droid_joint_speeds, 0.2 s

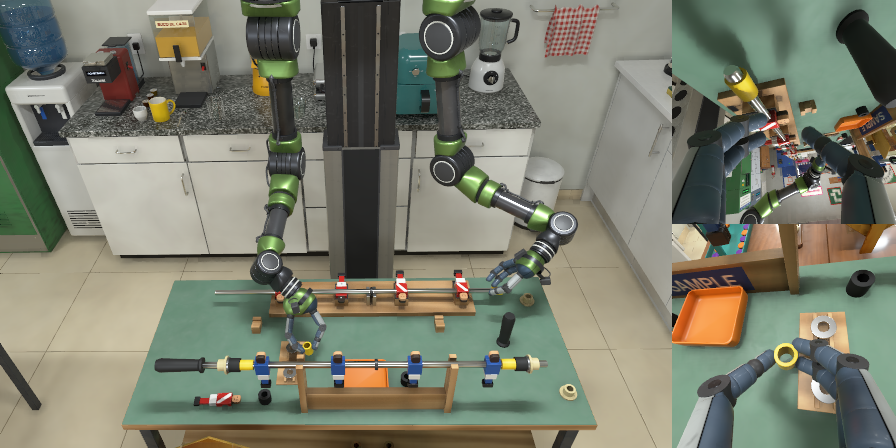R joints 7 -5 80 63 -65 39, 531 -148 905, 62 18 -76, 14 -98 -12, 17, tips 0 -16 145, 12 17 146, -12 19 146. L joints 53 2 81 63 -97 125, 374 363 966, -2 -68 -73, 95 -23 19, 38, tips 0 28 145, 12 -27 147, -12 -27 147. Torso joints 828. Base. Camera 1413 -15 2022, -78 -4 -62, -2 100 -3

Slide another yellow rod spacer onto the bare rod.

[0.66, -0.06, 0.33, 0.11, -0.50, 1.14, 0.98, 0.000, 0.010, -0.005, 0.000, -0.007, -0.004, 0.000, 0.000, 0.000, -0.67, -0.19, 0.30, 0.14, 0.20, -0.82, 0.70, 0.000, 0.000, 0.000, 0.000, 0.000, 0.000, 0.000, 0.000, 0.000, 0.000, 0.000, 0.000, 0.00]
